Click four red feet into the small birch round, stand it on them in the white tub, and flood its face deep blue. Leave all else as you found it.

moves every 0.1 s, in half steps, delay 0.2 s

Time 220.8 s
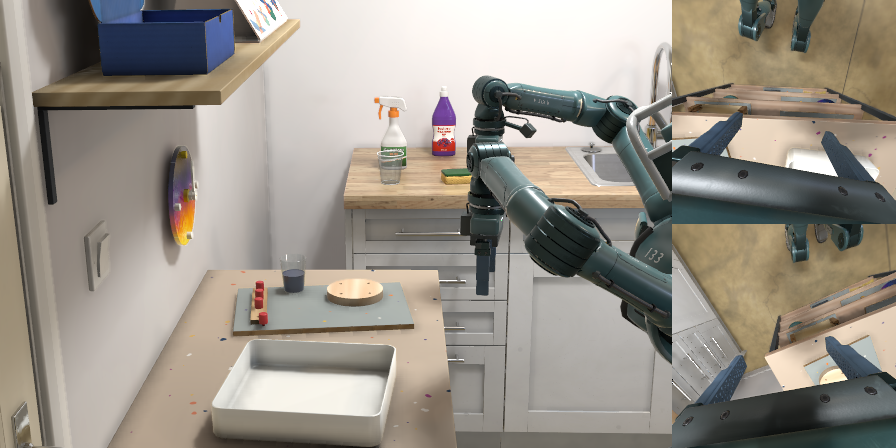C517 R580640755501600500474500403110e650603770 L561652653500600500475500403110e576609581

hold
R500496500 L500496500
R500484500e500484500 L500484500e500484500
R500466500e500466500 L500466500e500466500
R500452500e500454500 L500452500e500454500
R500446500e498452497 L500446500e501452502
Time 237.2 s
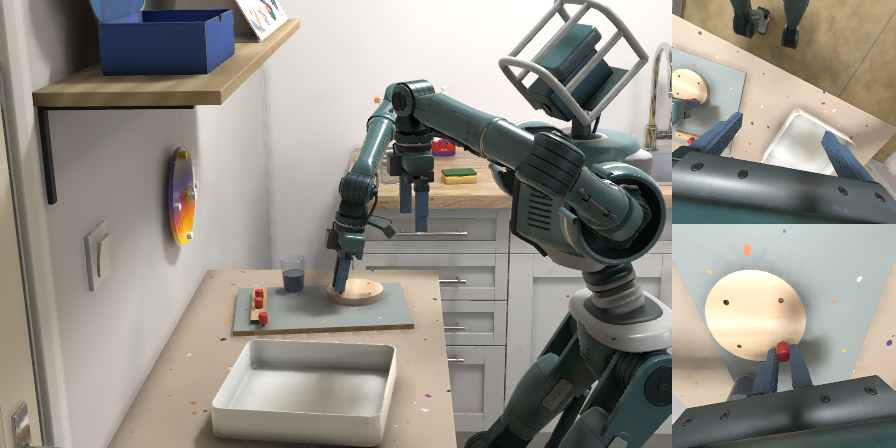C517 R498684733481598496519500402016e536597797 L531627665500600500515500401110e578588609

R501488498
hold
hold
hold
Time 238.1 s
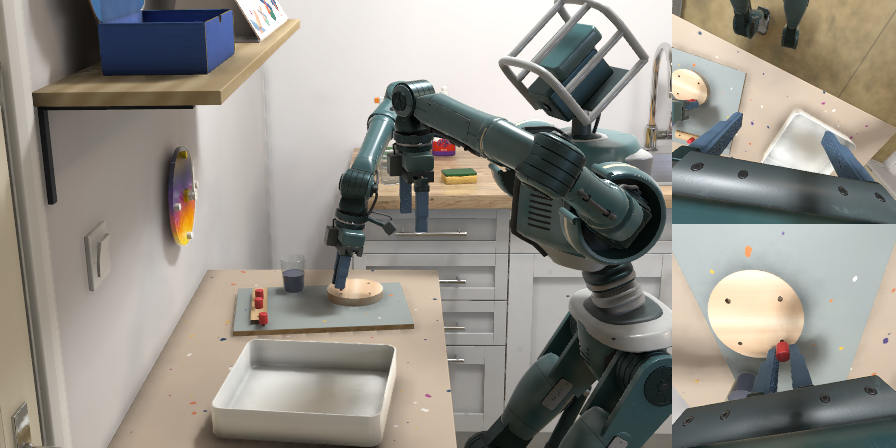C517 R498682733481598496519500402016e536597797 L531627665500600500515500401110e578588609

R500510500
hold
R499502502
hold
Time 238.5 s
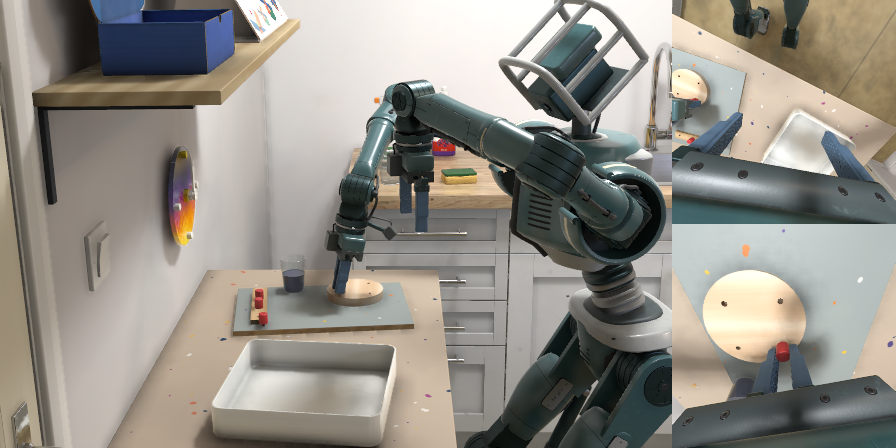C517 R498685733481598496519500402016e536598797 L531627665500600500515500401110e578588609

hold
R500508500
R500514500
R500522500
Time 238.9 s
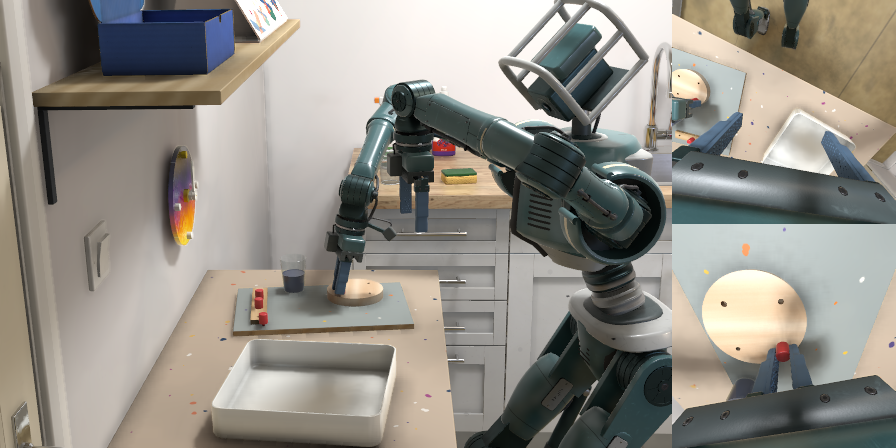C517 R498685733481598496519500402016e536598797 L531627665500600500515500401110e578588609

R500530500
R500534500
hold
R501526503e495520503
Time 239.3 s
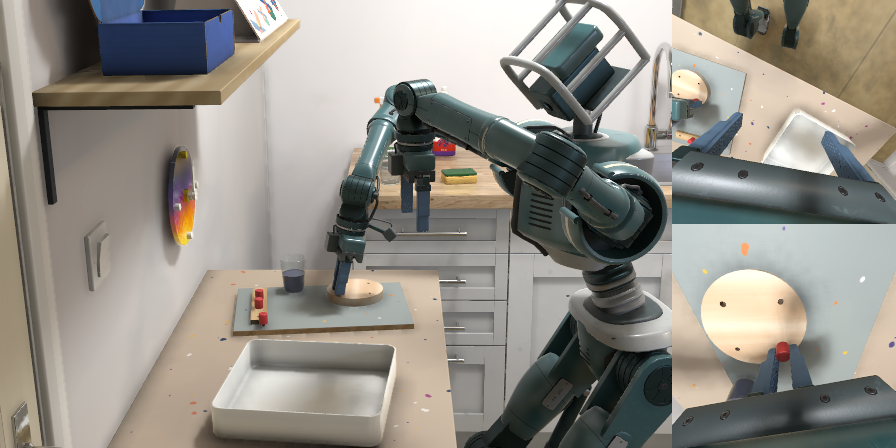C517 R498685733480598496519500402016e535599797 L531626666500600500515500401110e578588609

R501516503e496520507
R501502503e499512510
R501492503
R500490500
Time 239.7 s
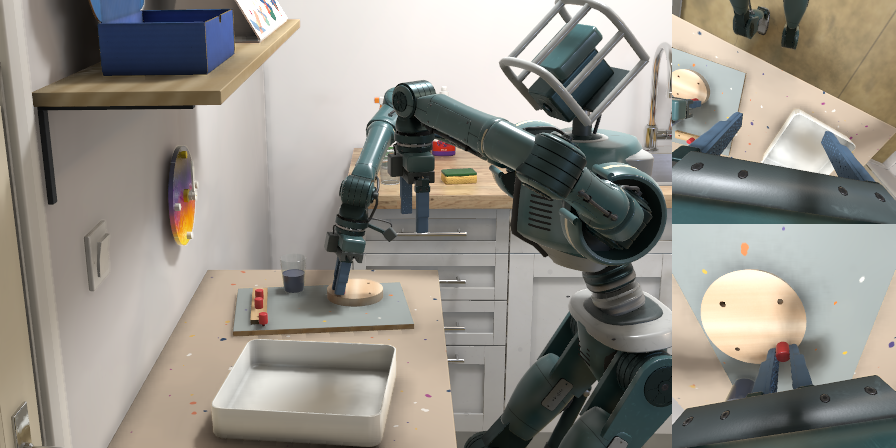C517 R498685733480598496519500402016e535600798 L531627665500600500515500401110e578589609

R501490498
hold
hold
hold
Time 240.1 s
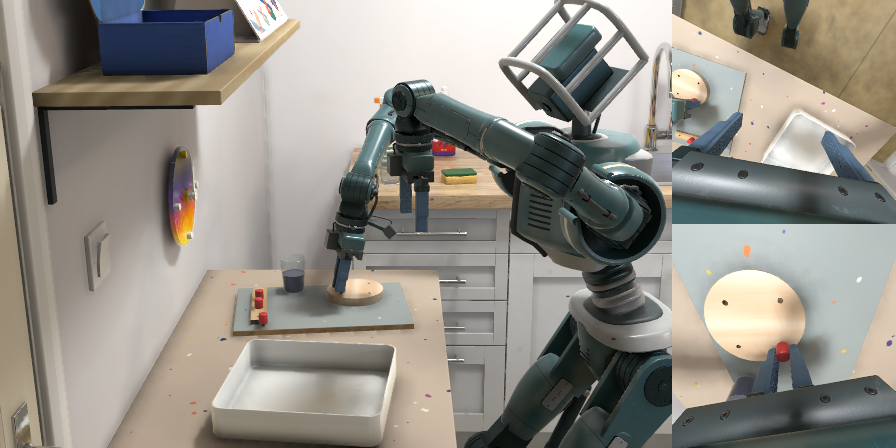C517 R498684733481598496519500402016e536600798 L531627665500600500515500401110e578589609

R500502500
R500506500
R500508500
R500508500500500500512
hold
R500502500
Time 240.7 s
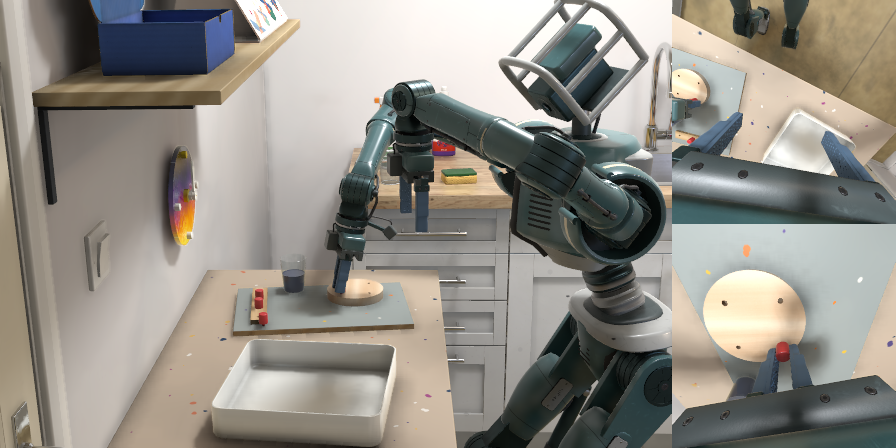C517 R498684733481598496519500402016e535600798 L531627666500600500515500401110e578588609

hold
R500500500
R500490500
R500478500
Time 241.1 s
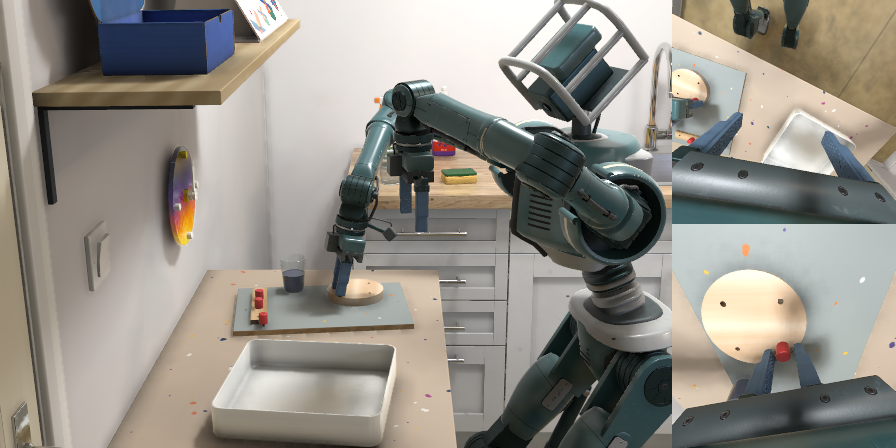C517 R498685733481598496519500402028e535601798 L531627665500600500515500401110e578588609

R500472500
R500476500
R500486500
hold
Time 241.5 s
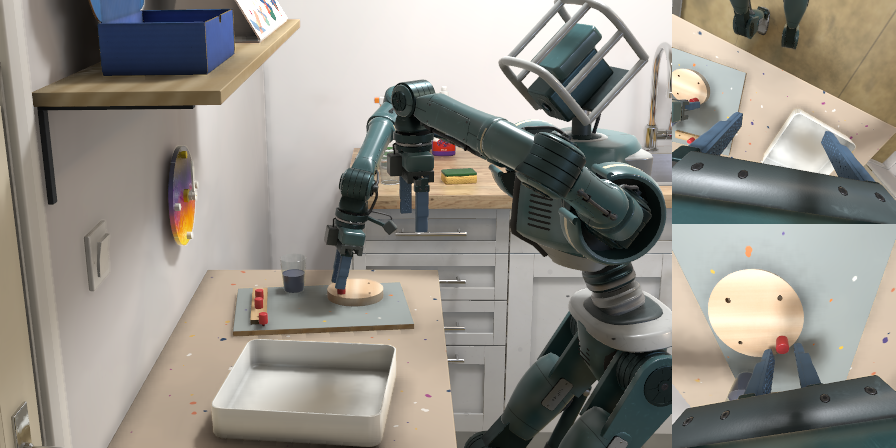C517 R498681733480598496519500402028e536599799 L531627665500600500515500401110e578588609

hold
R500500500500500500472
hold
hold
hold
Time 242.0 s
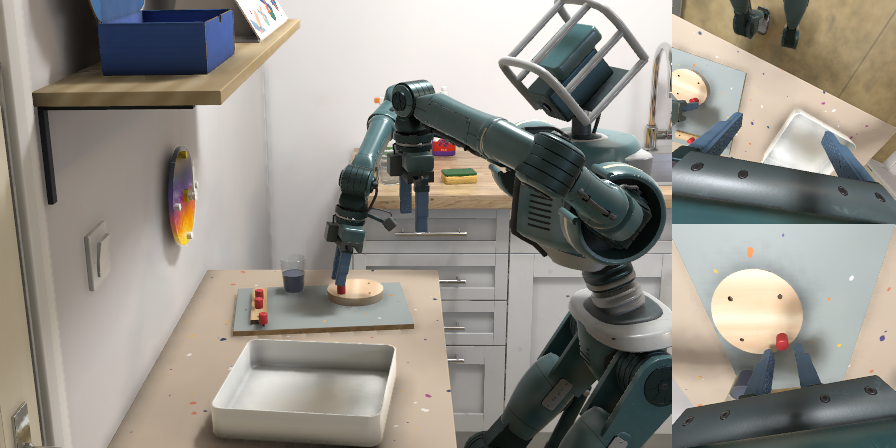C517 R498680733481598496519500402027e536598799 L531627665500600500515500401110e578588609

hold
hold
hold
R498504499
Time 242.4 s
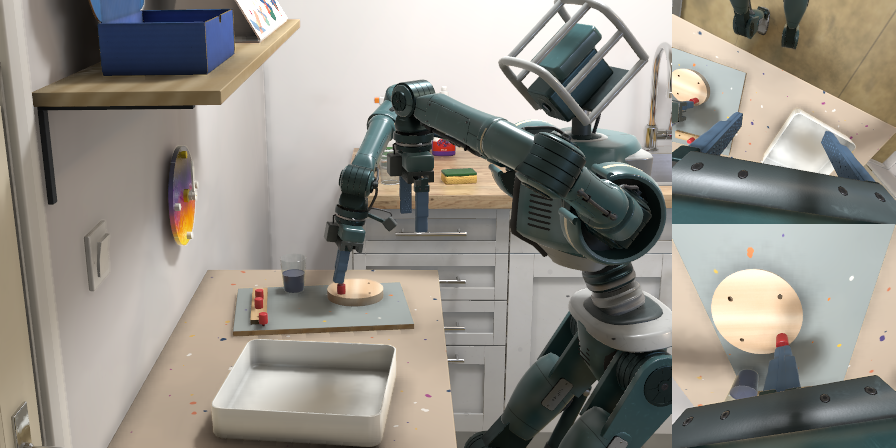C517 R498680733481598496519500402000e536598799 L531627665500600500515500401110e578588609

R496510501
R496516501
R498520499
R500528500
R499534502
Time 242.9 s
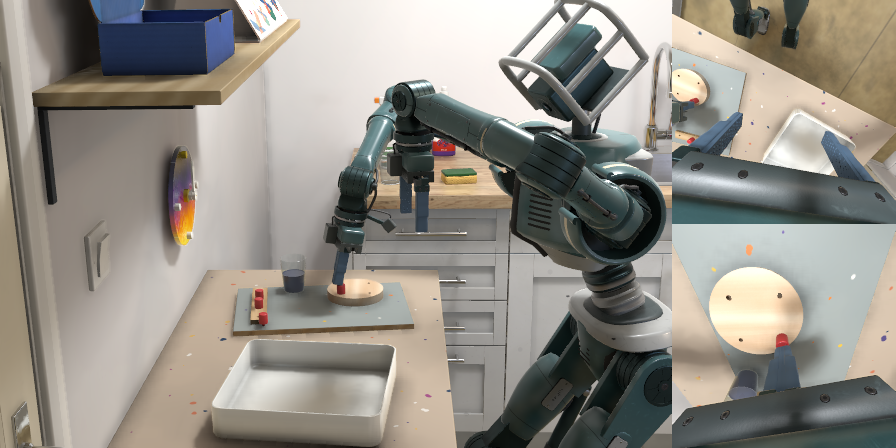C517 R498680733480598496519500402000e536599799 L531627665500600500515500401110e578588609

R499536502
hold
R499526502
R499516502
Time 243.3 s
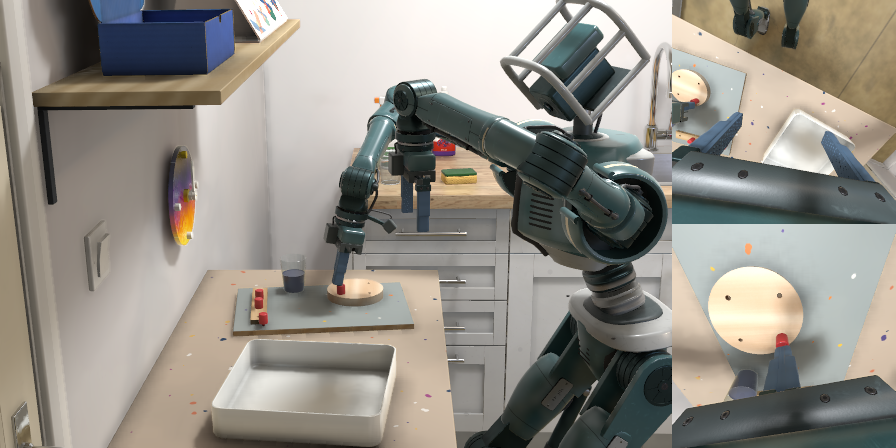C517 R498681733479598496519500402000e536599799 L531626666500600500515500401110e578588609

R499504502
R499496502500500500530
R500494500
hold
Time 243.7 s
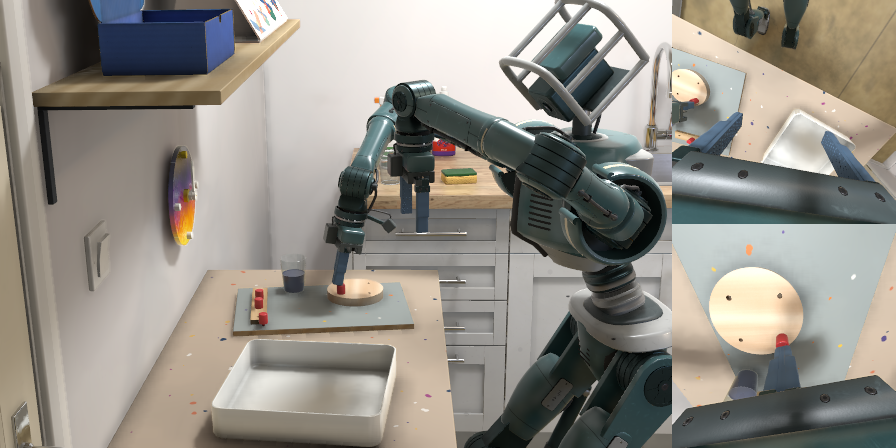C517 R498680733481598496519500402000e536599799 L531627665500600500515500401110e578589609

hold
hold
hold
hold
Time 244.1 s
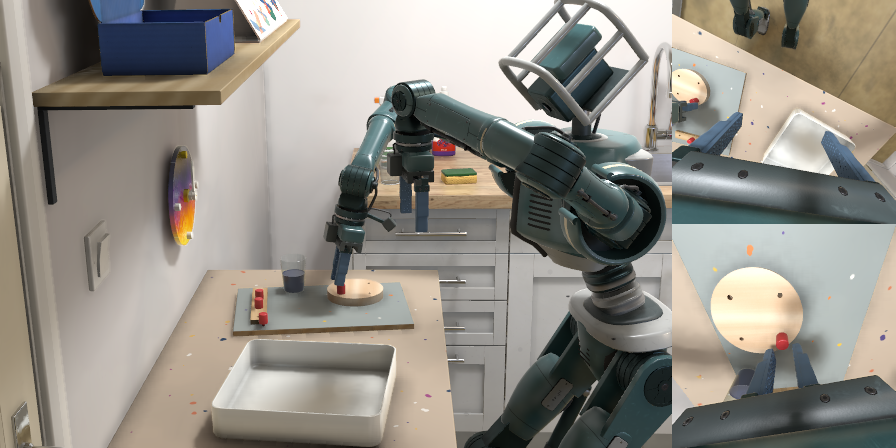C517 R498680733480598496519500402029e536599799 L531627665500600500515500401110e578588609

R502504501
R504508501e501496498
R504516501
R502520501
R500522500
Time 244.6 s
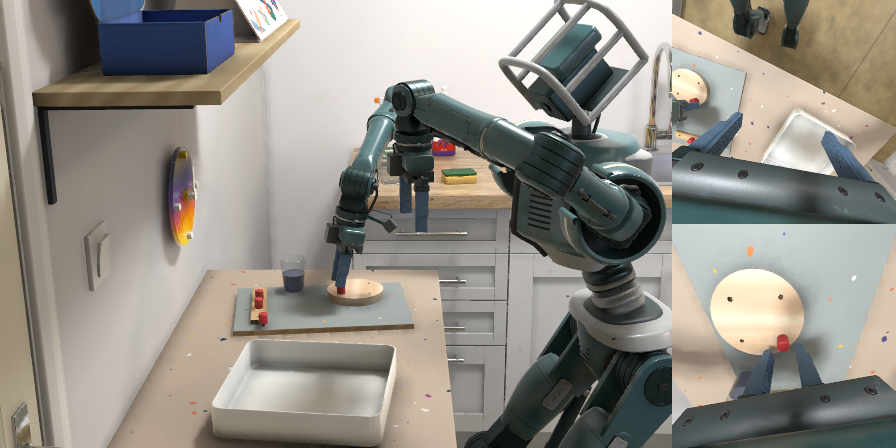C517 R498681733480598496519500402030e536599799 L531627666500600500515500401110e578588609

R500518500
R500510500
R500504500
hold
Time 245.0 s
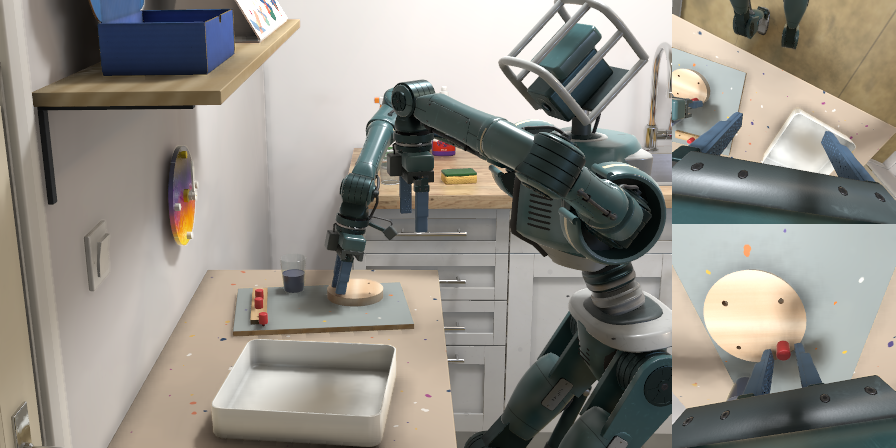C517 R498685733480598496519500402030e535600798 L531627665500600500515500401110e578588609

R500500500500500500470
R500500500
hold
hold
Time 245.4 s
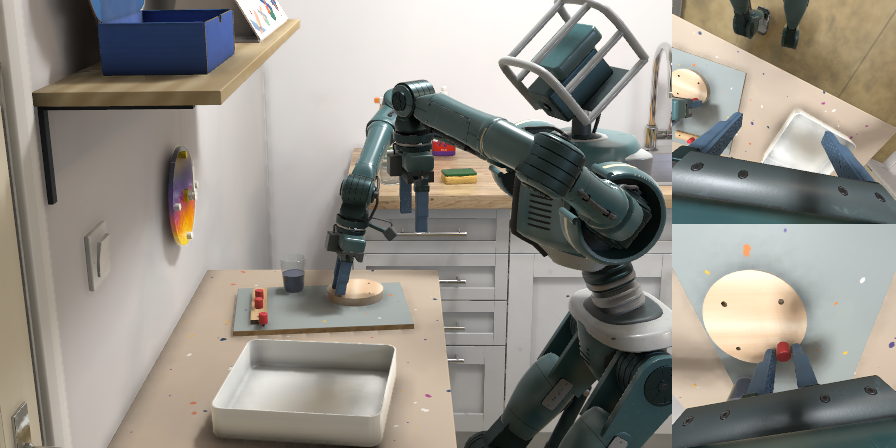C517 R498685733480598496519500402019e535600798 L531627665500600500515500401110e578588609

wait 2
R500498500
R500496500
R500492500
R500492500
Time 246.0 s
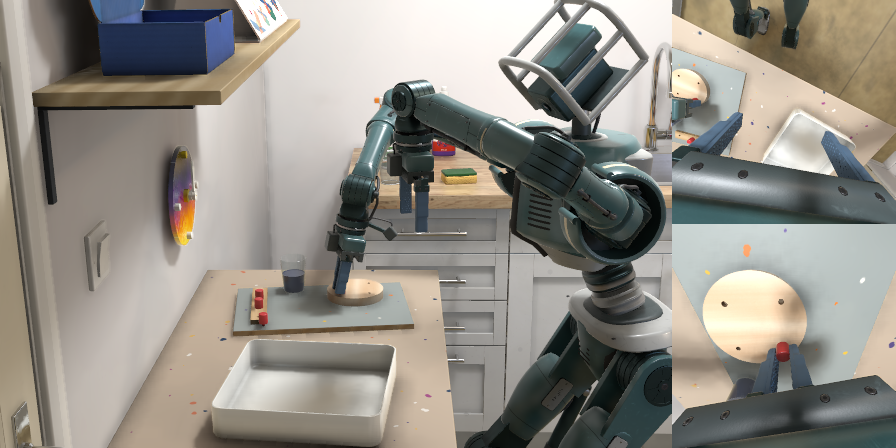C517 R498685733480598496519500402016e535600798 L531627665500600500515500401110e578588609

R500492500
hold
hold
hold
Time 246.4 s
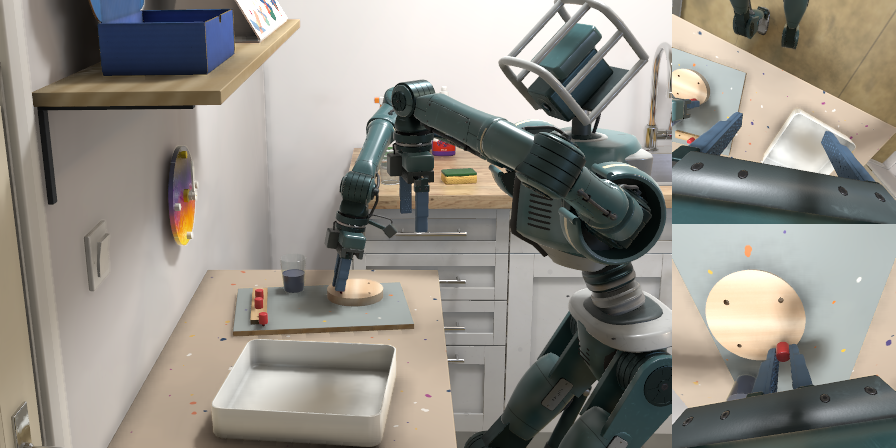C517 R498683733480598496519500402016e536600799 L531627665500600500515500401110e578588609

R500504500
R500506500
R500510500
R500510500
R500508500
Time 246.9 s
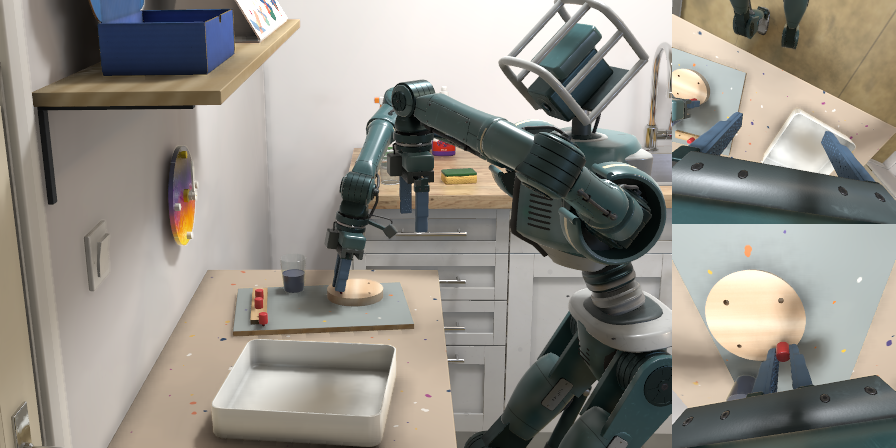C517 R498684733480598496519500402016e536600799 L531627665500600500515500401110e578588609

hold
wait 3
R500508500
R498516499
R498524499
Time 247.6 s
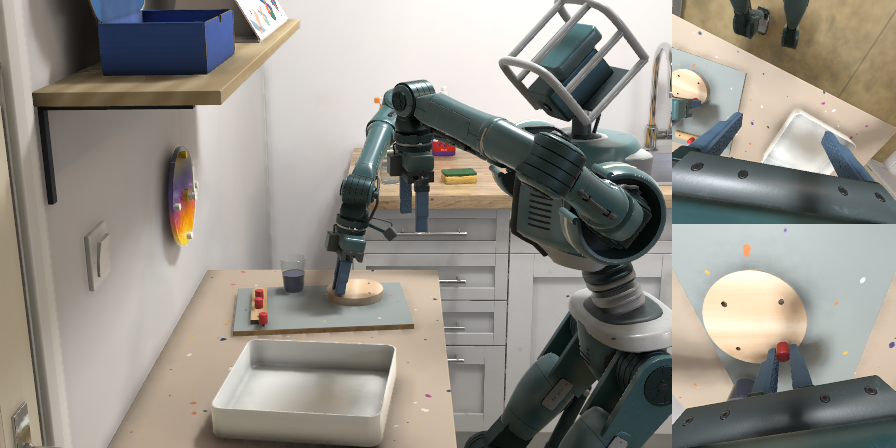C517 R498685733480598496519500402016e535600798 L531627665500600500515500401110e578588609

R498532499
R496538501
R496542501
R497542501
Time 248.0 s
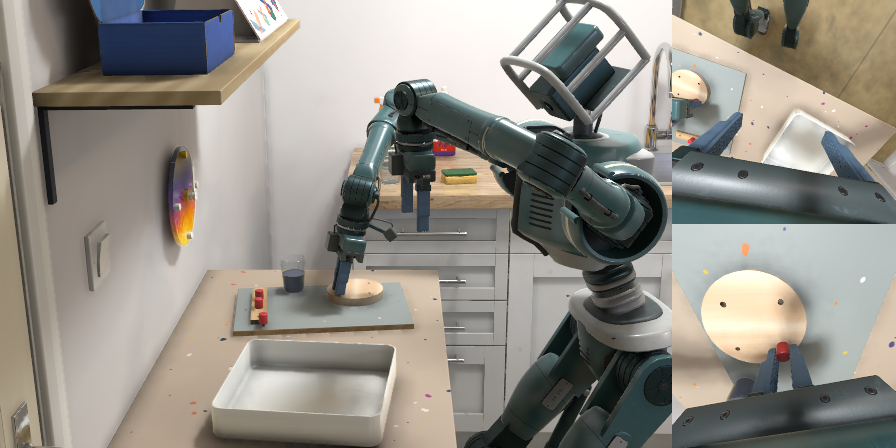C517 R498685733479598496519500402017e535601798 L531626666500600500515500401110e578588609

R497542501
hold
hold
R499526502
R499514502
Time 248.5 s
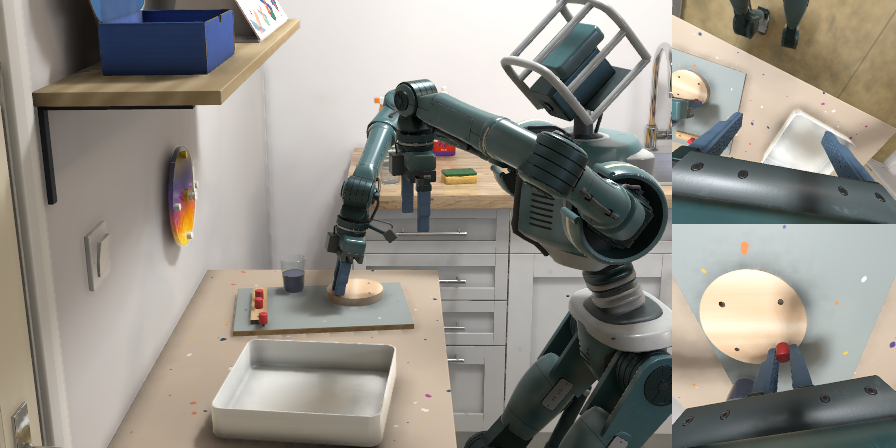C517 R498685733479598496519500402016e535601798 L531627666500600500515500401110e578588609

R501500503
R502490501
R502486501
hold
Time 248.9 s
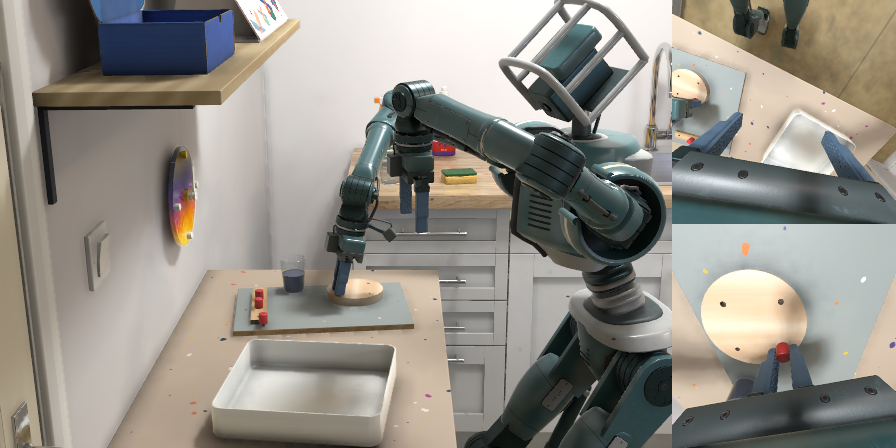C517 R498685733480598496519500402016e535601798 L531627665500600500515500401110e578589609

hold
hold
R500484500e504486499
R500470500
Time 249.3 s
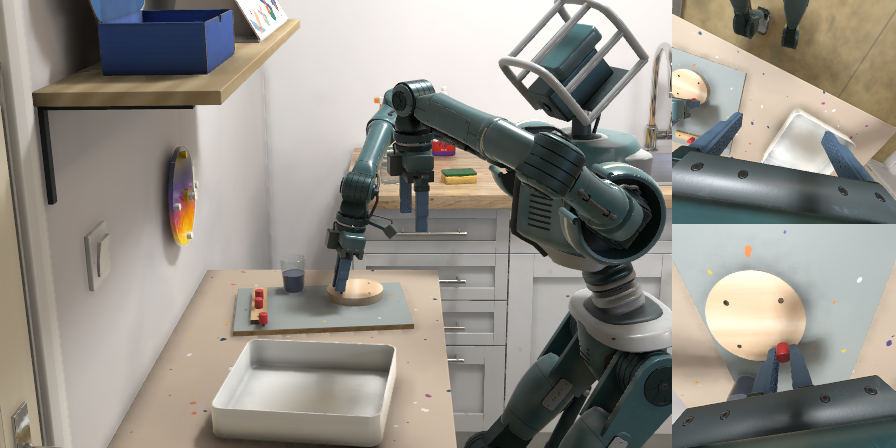C517 R498683733480598496519500402016e536600799 L531627665500600500515500401110e578588609

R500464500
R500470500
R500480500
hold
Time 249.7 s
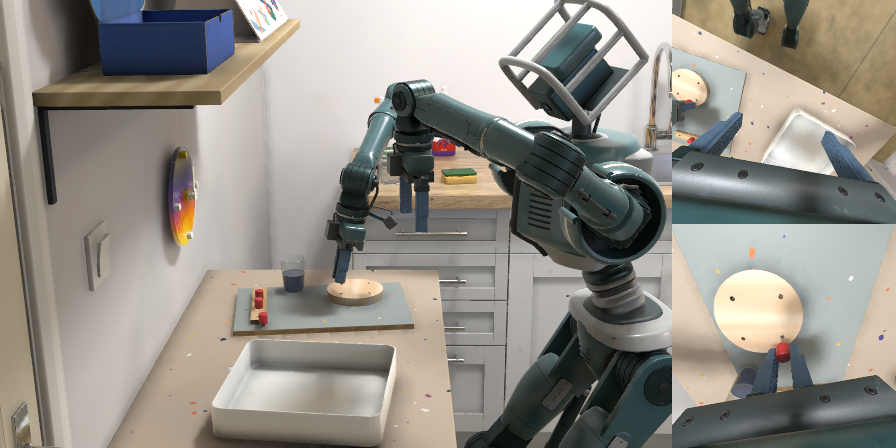C517 R498678733480598496519500402017e537597799 L531627665500600500515500401110e578588609

hold
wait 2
R500510500
R498518499
R498526499
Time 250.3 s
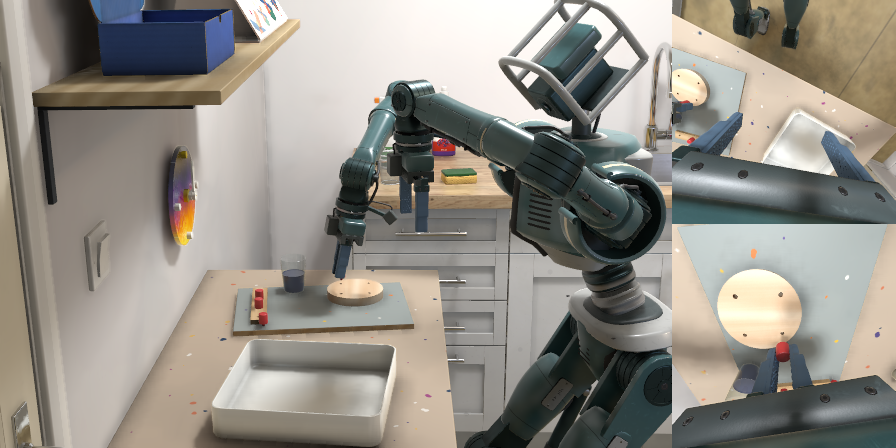C517 R498676733480598496519500402016e537597800 L531627665500600500515500401110e578588609

R498530499
R500528500
R500522500
R500518500
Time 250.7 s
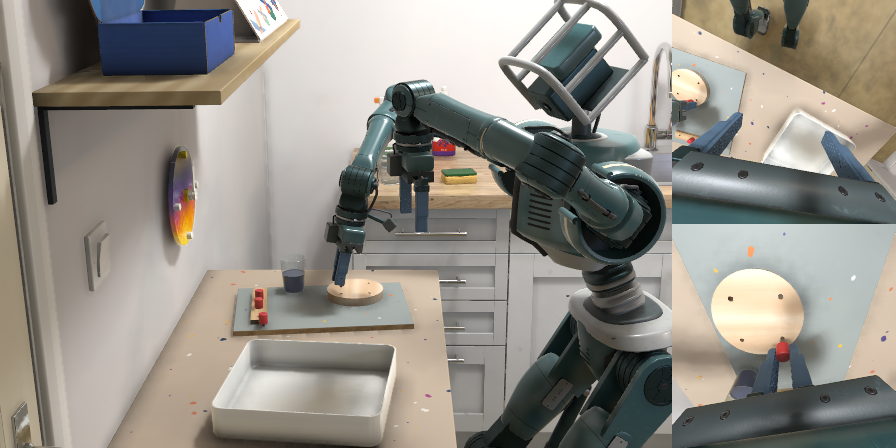C517 R498681733480598496519500402016e536599799 L531627665500600500515500401110e578588609

R500514500
R500508500
hold
hold
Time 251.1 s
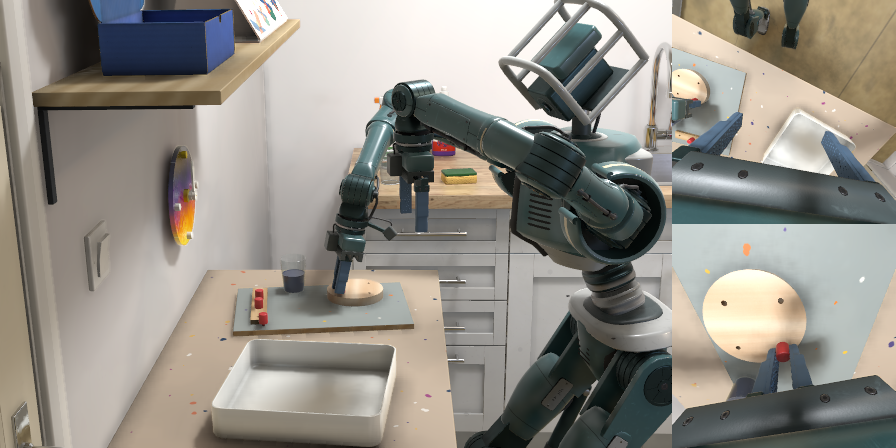C517 R498685733480598496519500402016e535601798 L531627665500600500515500401110e578588609

R500504500
R500508500
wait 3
R500514500
R498518499
hold
hold
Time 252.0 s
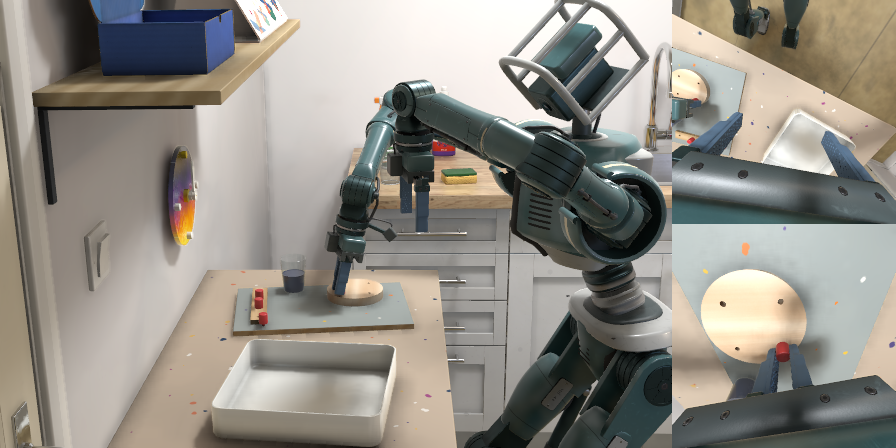C517 R498685733480598496519500402016e535601798 L531627666500600500515500401110e578588609

hold
R497524501
R497528501
R497530501
hold
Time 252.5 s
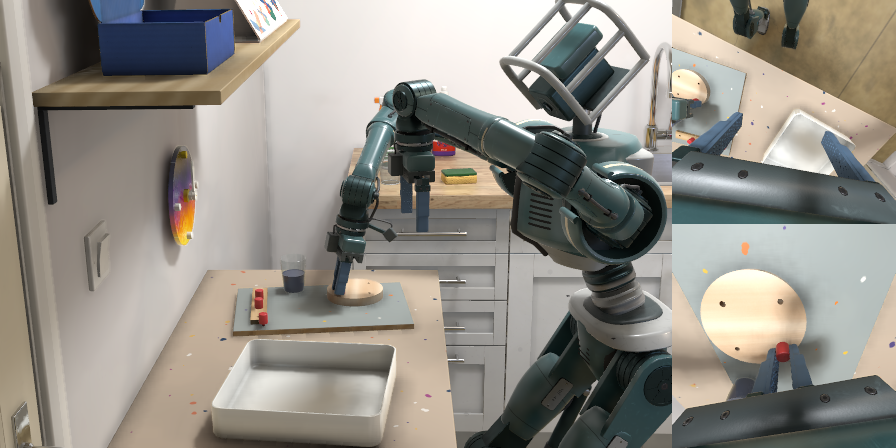C517 R498685733479598496519500402016e535601798 L531627666500600500515500401110e578588609

hold
R497536501
R497540501
R497542501
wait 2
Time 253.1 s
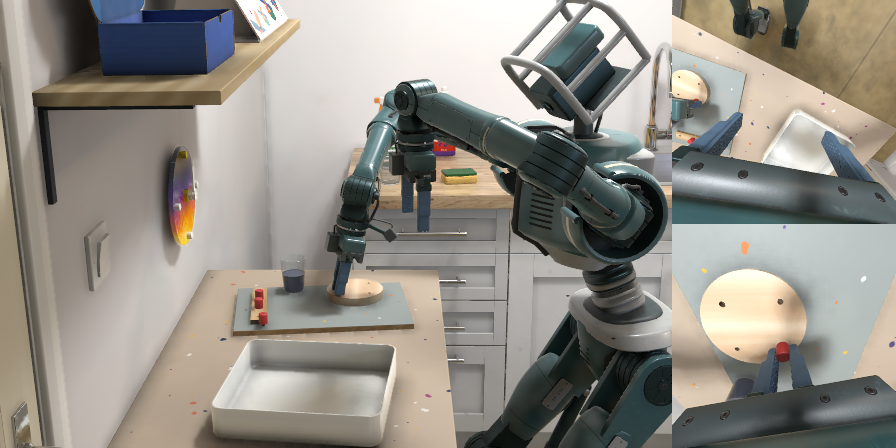C517 R498685733479598496519500402017e535601798 L531626666500600500515500401110e578588609

R497540501
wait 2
R497534501e496508492
R499526502
R499516502
R501508503
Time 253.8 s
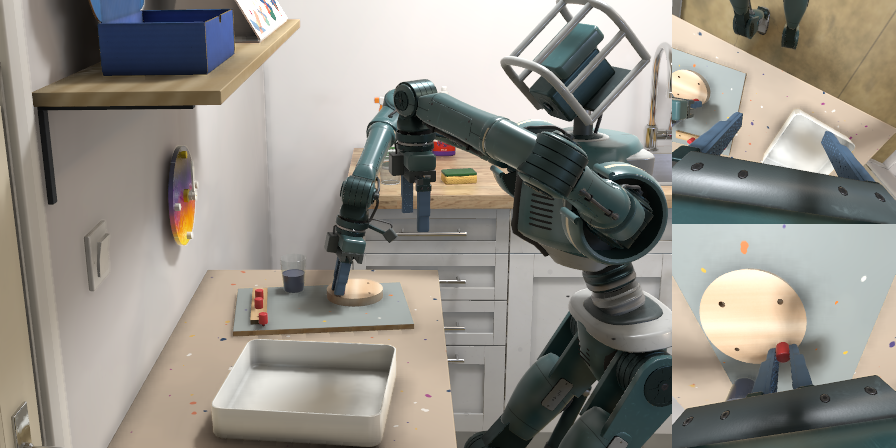C517 R498685733479598496519500402016e535601798 L531627666500600500515500401110e578589609

R502504501
R502500501
R502498501498500499500
R502498501497500501500
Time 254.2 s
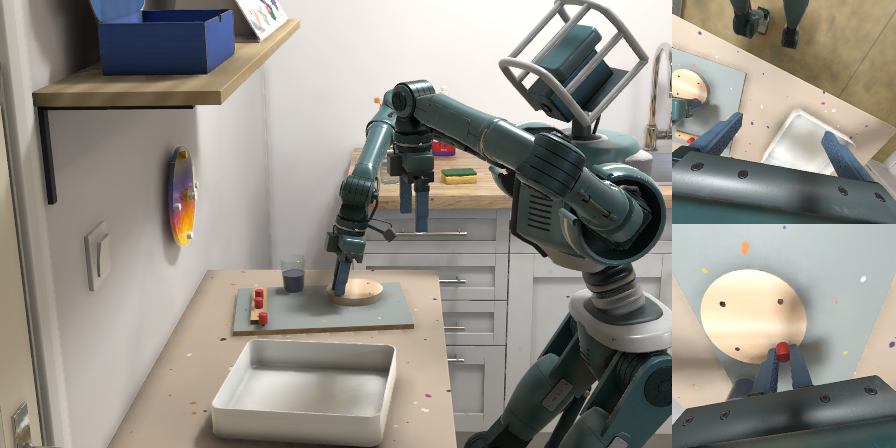C517 R498685733480598496519500402016e535601798 L531627665500600500515500401110e578589609

R500496500
R499496502497500501500
hold
R500500500499500502500
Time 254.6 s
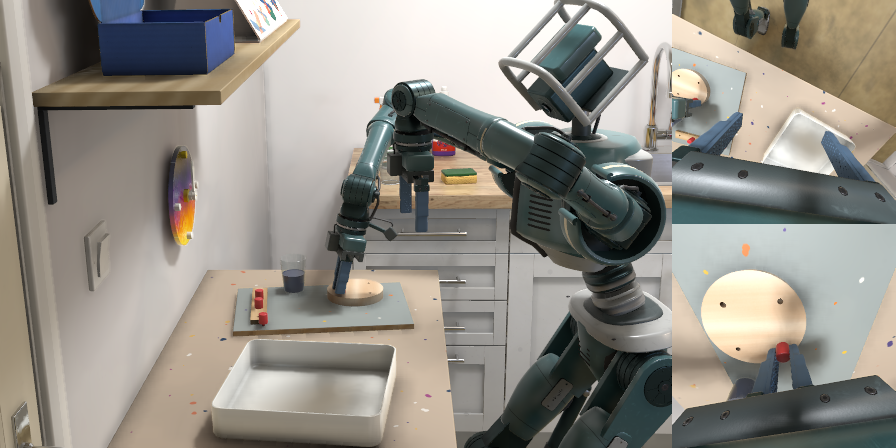C517 R498685733479598495519499402016e536600799 L531627665500600500515500401110e578589609

R500500500
hold
hold
hold
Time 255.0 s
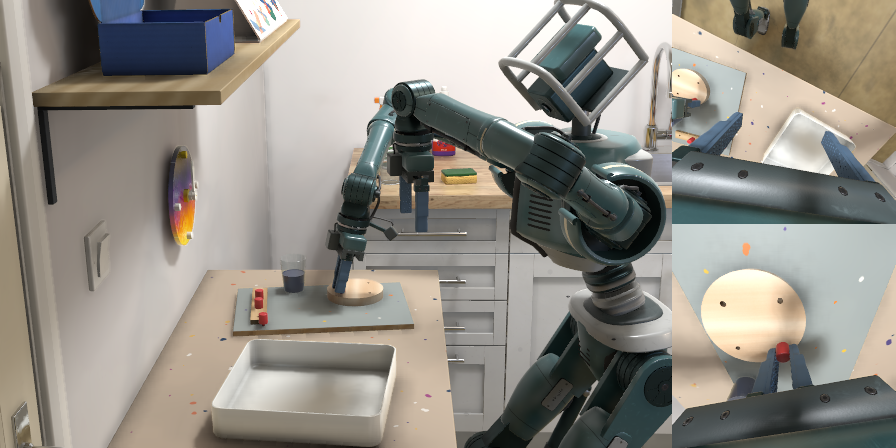C517 R498684733478597494519499402016e536600800 L531627665500600500515500401110e578589609

R500504500501500498500
R502506501504500495514
R502506501
hold
hold
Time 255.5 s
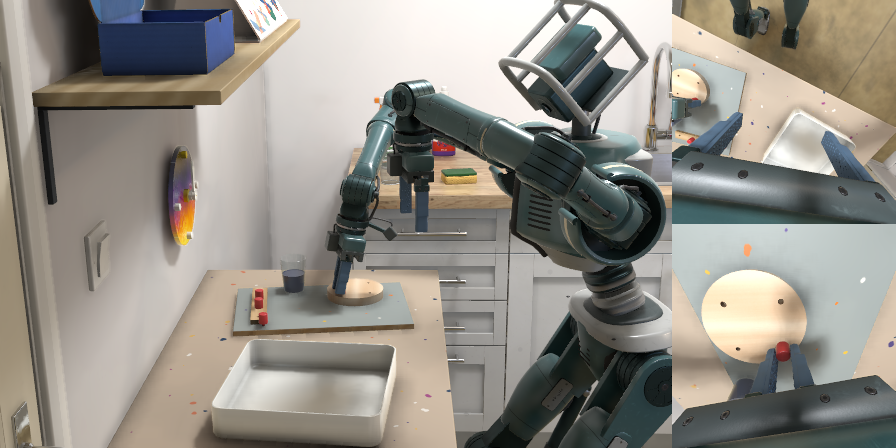C517 R498685733480598496519500402023e536601799 L531627666500600500515500401110e578589609

R500498500501500498500
R502490501503502490500
R506482502504502480500
R508476502505500472500
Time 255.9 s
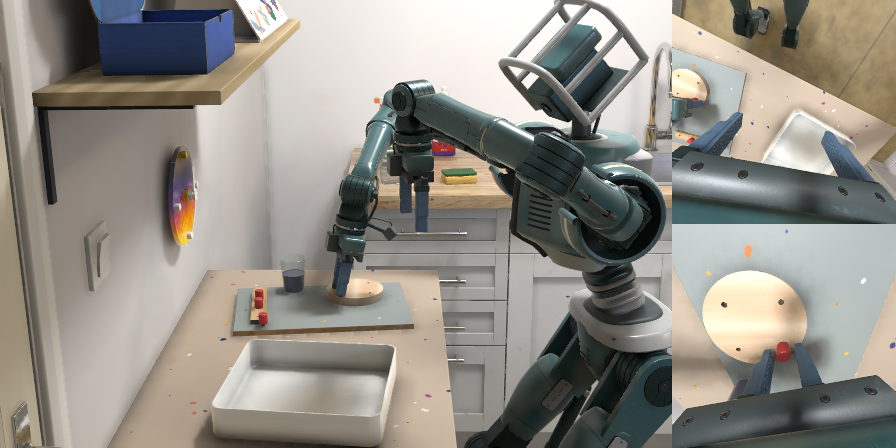C517 R498685733482598496519500402030e535601799 L531627666500600500515500401110e578589609

R506476500505500472500
R504484499504500482500
hold
hold
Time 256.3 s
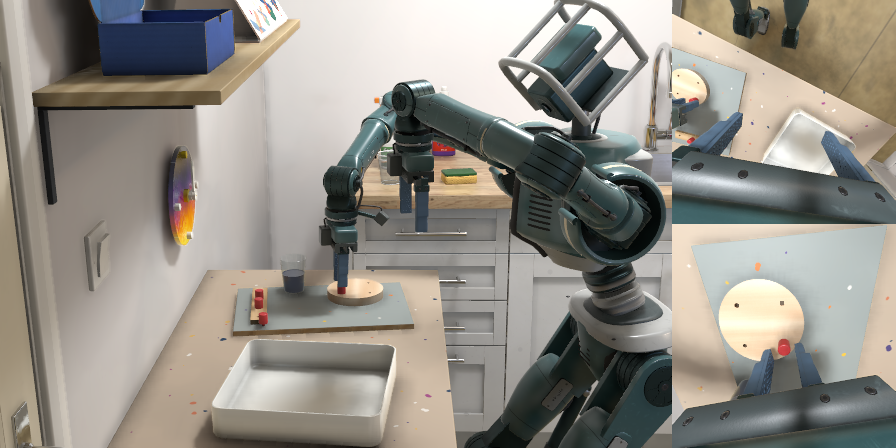C517 R500680733499600500518500402030e534601796 L531627666500600500515500401110e578589609

R500502500500500500470
hold
hold
hold
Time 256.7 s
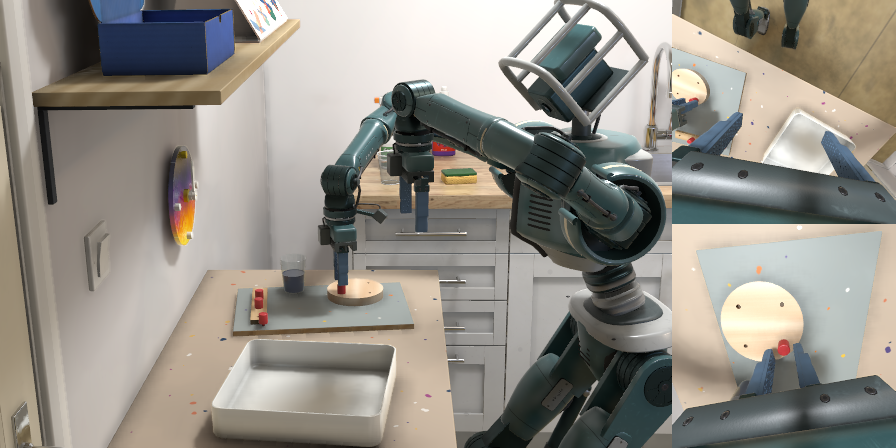C517 R500680733500600500519500402023e534602796 L531627665500600500515500401110e578589609

hold
hold
hold
R499504502
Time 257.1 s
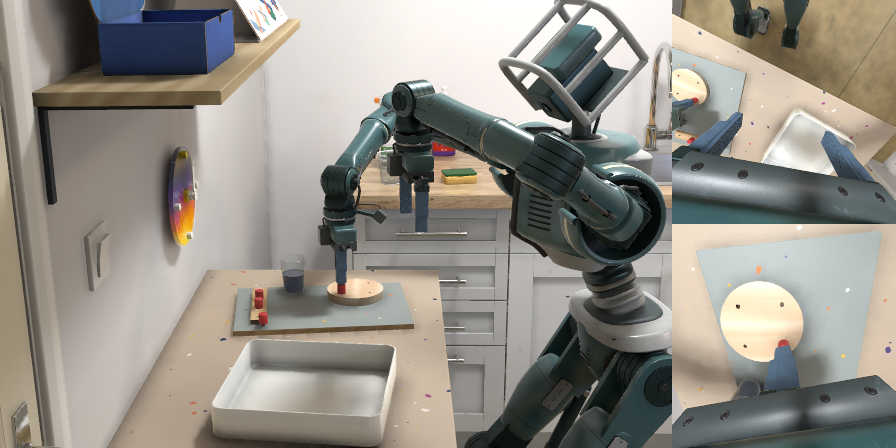C517 R500680733500600500519500402000e534602796 L531627665500600500515500401110e578589609

R497508501
R497512501
R500510500
R500510500
hold
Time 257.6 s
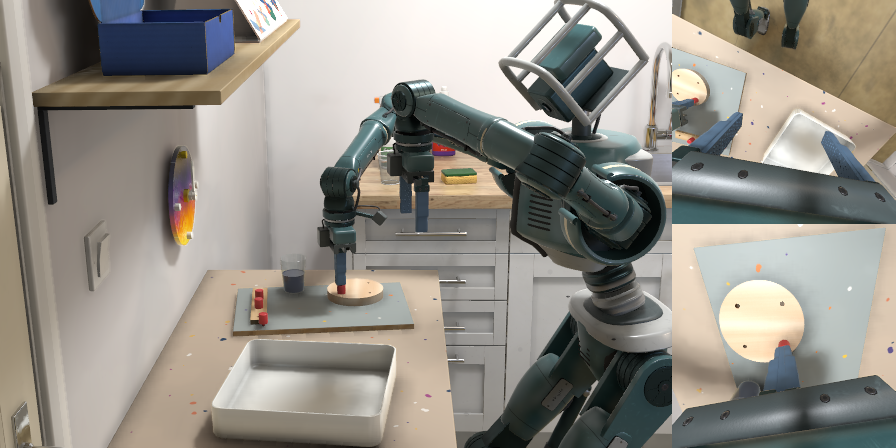C517 R499681734500600500519500402000e534602796 L531627665500600500515500401110e578589609

R500510500500500500500
hold
hold
hold
